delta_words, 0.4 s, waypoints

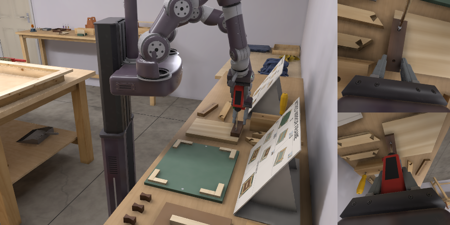R 309 450 1245, 16 91 37, -93 1 36, 46. L 340 616 1322, -16 89 -42, -93 1 36, 39. Base. Camera 659, 0 39 92, 100 0 0

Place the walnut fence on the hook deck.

R down 8 near 1 tipaway 0 close 10 L left 1 down 3 ccw 1 close 39 B500500500
